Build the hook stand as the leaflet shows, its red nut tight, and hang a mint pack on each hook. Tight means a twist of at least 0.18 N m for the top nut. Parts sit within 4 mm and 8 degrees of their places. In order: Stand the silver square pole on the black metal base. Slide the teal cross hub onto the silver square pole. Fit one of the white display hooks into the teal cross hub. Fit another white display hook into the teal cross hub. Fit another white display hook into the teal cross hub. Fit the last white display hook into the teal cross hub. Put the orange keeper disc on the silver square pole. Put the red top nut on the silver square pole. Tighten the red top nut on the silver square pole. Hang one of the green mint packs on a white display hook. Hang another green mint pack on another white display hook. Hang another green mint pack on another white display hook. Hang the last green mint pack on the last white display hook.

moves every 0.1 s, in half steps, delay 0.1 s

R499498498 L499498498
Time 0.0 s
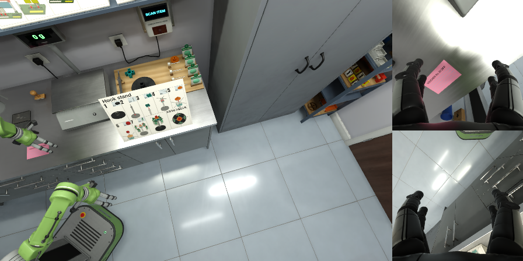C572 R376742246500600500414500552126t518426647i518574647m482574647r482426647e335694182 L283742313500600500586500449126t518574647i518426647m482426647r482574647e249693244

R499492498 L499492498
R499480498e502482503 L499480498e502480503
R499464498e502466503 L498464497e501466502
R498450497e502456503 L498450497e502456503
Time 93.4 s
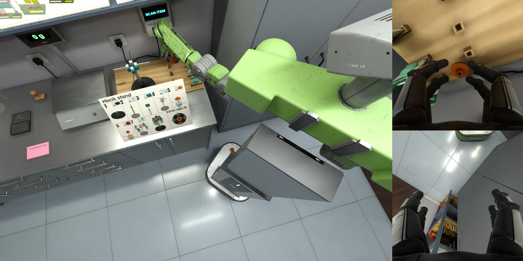C572 R708725382500600500418500557126t518426647i518574647m482574647r482426647e663676321 L457741451504599513402502519035t518526647i518474647m482474646r482525646e507681387

L495506515505514504500
hold
hold
hold
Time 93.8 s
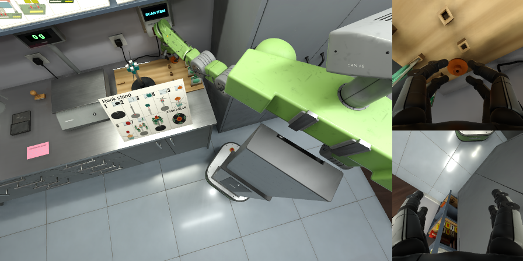C572 R708725382500600500418500557126t518426647i518574647m482574647r482426647e663676321 L456744456504599515405499531035t518526647i518474647m482474646r482525646e505679390

hold
hold
L498498499
L498498499
hold
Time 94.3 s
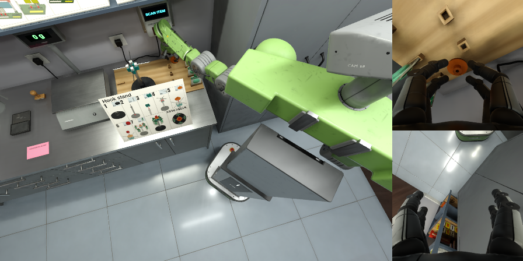C572 R708725382500600500418500557126t518426647i518574647m482574647r482426647e663676321 L455744456504599515405499531035t518526647i518474647m482474646r482525646e505679390

hold
L503518499
L503538503
L502544505
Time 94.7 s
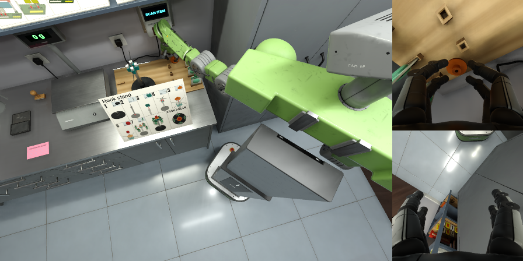C572 R708725382500600500418500557126t518426647i518574647m482574647r482426647e663676321 L455744457503599515405499531035t518526647i518474647m482474646r482525646e505679390

L500536504
L500520500
L502504496
hold
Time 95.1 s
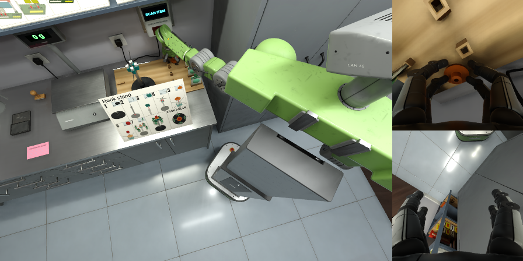C572 R708725382500600500418500557126t518426647i518574647m482574647r482426647e663676321 L455753458504599515405499531035t518526647i518474647m482474646r482525646e504678392

hold
Lr500491500
Lm500503501r500488498
Lm500508501r500487497
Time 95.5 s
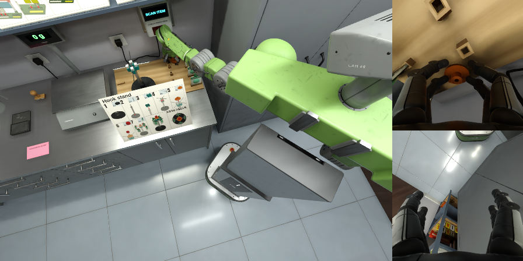C572 R708725382500600500418500558126t518426647i518574647m482574647r482426647e663676321 L456754458504599515405499531034t518526647i518475646m482474646r482524646e504679392

Lr500487496
Lr500487496
Lr500487495
L502502496r500486494
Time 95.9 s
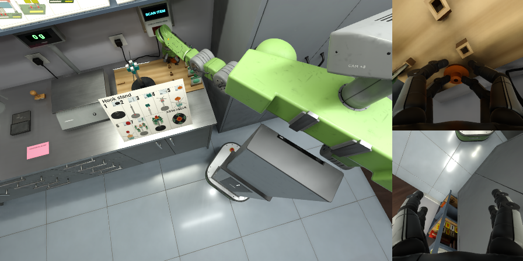C572 R708725382500600500418500557126t518426647i518574647m482574647r482426647e663676321 L455753458504599515405499531035t518526647i518475647m482479647r482515645e504679392

Lr500486494
Lm500505499r500487494
Lr500488495
hold
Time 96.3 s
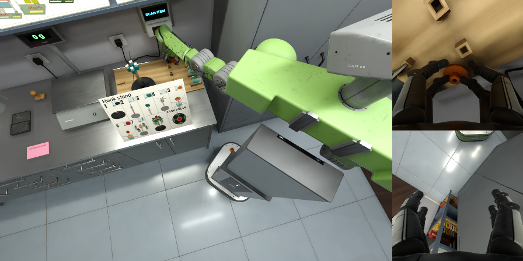C572 R708725382500600500418500557126t518426647i518574647m482574647r482426647e663676321 L455753458504599516405499531035t518526647i518475647m482477648r482512644e504678392

hold
L504492495
L504478495
L501468498
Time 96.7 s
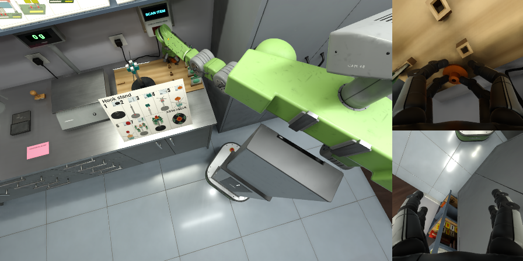C572 R708725382500600500418500557126t518426647i518574647m482574647r482426647e663676321 L456752458504599515405499531035t518526647i518475647m482475648r482510643e504679392

L500464496m500509498r500492497
L499464493r500493497
L500468491
L501480494
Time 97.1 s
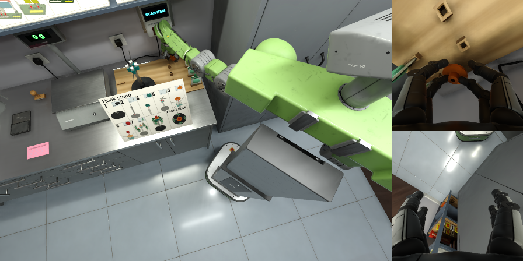C572 R708725382500600500418500558126t518426647i518574647m482574647r482426647e663676321 L455745458503599515405498531035t518526647i518475647m482475648r482509643e505679391

hold
hold
hold
hold
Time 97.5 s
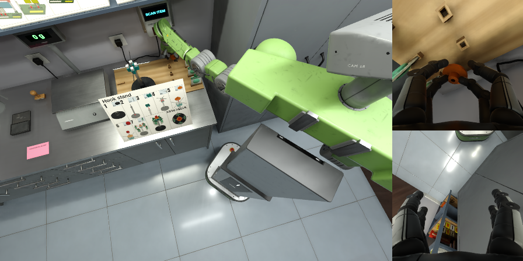C572 R708725382500600500418500558126t518426647i518574647m482574647r482426647e663676321 L455744457503599515405499531035t518526647i518475647m482475648r482509643e505678390

hold
hold
L502496495
hold
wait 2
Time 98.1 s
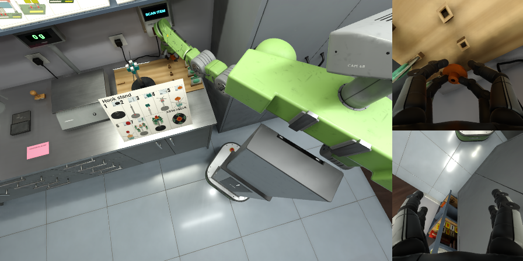C572 R708725382500600500418500557126t518426647i518574647m482574647r482426647e663676321 L456744457504599515405499531035t518526647i518475647m482475648r482509643e505679390

L500480480500486500500
L500462461501470498500
L499440445503458497500
L497424435503448497500
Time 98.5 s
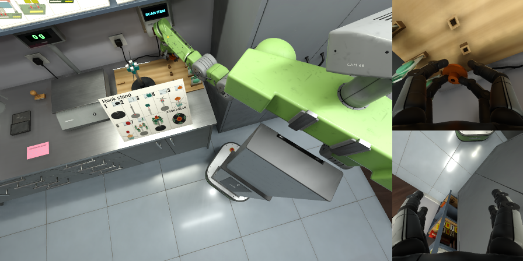C572 R708725382500600500418500557126t518426647i518574647m482574647r482426647e663676321 L455739452502599516401499516035t518526647i518475647m482475648r482509643e507681387

L491414434502444495500
L484412438503442493500
L476410441503442493500
L471412443503442493500
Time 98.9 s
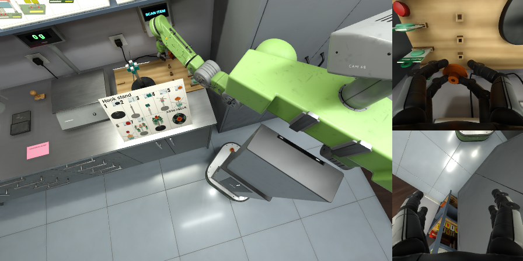C572 R708725382500600500418500558126t518426647i518574647m482574647r482426647e663675321 L453720439497598519403502474035t518526647i518475647m482475648r482509643e510681378

L468412446505442494500
L464412444505442494500
L458414443506442492500
L453418443508442493500e475448482
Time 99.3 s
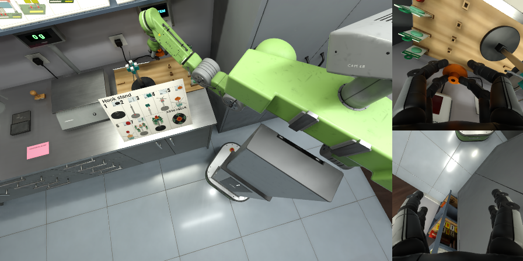C572 R708725382500600500418500557126t518426647i518574647m482574647r482426647e663675321 L445701427492597521424508436035t518526647i518475647m482475648r482509643e508671372

L447424443508442493500e469454481
L441432442508444493500
L431446440507456494500
L425458437506470496500
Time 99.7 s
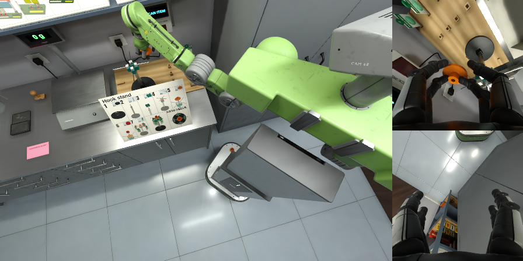C572 R708725382500600500418500558126t518426647i518574647m482574647r482426647e663675321 L432686415488597523458516411035t518526647i518475647m482475648r482509643e502660368

L426476440503484499500
L431494444
L453512463
L476522480
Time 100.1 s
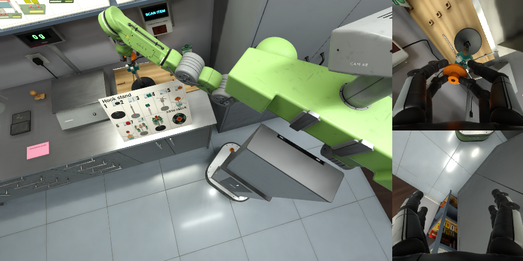C572 R708725382500600500418500557126t518426647i518574647m482574647r482426647e663675321 L417682404488597523468518407035t518526647i518475647m482475648r482509643e491652363

L493516492
hold
hold
L502500496
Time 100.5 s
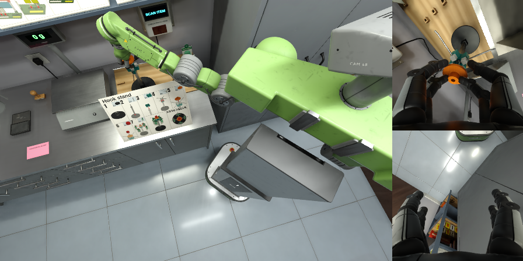C572 R708725382500600500418500558126t518426647i518574647m482574647r482426647e663675321 L415685403487596523467518407035t518526647i518475647m482475648r482509643e490654362

L500500496502500501500
R499498497 L498502499
L499504502
L500510500
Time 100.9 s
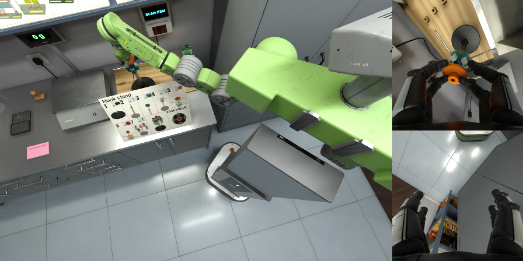C572 R708725382500600500418500557126t518426647i518574647m482574647r482426647e663675321 L415686403487596524467519407035t518526647i518475647m482475648r482509643e490654362

L501516498
L501522498
L502528496
L502530496
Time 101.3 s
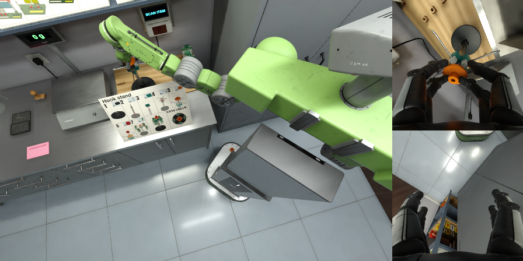C572 R708725382500600500418500557126t518426647i518574647m482574647r482426647e663675321 L415690403487596524467519407035t518526647i518475647m482475648r482509643e490657362

L500528496
L500516496
hold
hold
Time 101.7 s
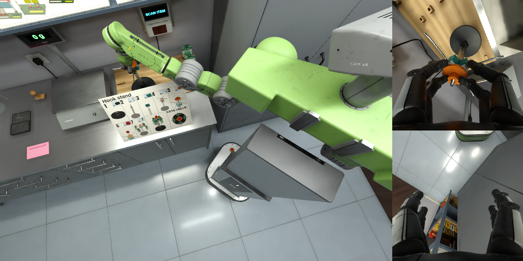C572 R708725382500600500418500557126t518426647i518574647m482574647r482426647e663675321 L414695403487596524467519407035t518526647i518475647m482475648r482509643e491661362

L501502498501500498500m500505499r500497499
Lm500501500r500499500
Lt500501500i500499500m500499500r500501500
Lt500502500i500498500m500499500r500502500
L502500496t500503500i500497500m500498500r500503501
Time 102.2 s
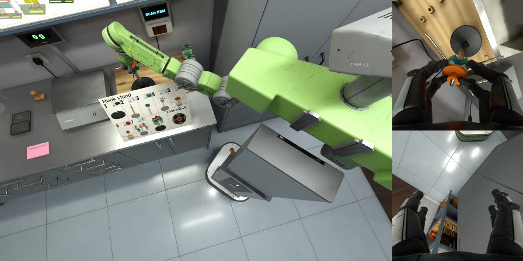C572 R708725382500600500418500557126t518426647i518574647m482574647r482426647e663675321 L414695403487596524467519407035t518526647i518474647m482473649r482509643e490660362

Lt500504500i500496500m500498500r500504501
Lt500506500i500494500m500493499r500517503
Lt500504500i500496500m500495498r500525503
Lt500501500i500498500m500497498r500529504
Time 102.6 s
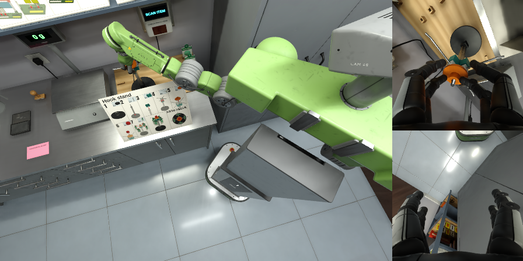C572 R708725382500600500418500557126t518426647i518574647m482574647r482426647e663675321 L415695403487596524467519407046t518531647i518469647m482469648r482514643e491660362

Lm500500499r500528503
Lr500524503
Lm500501500r500522503
L498510495
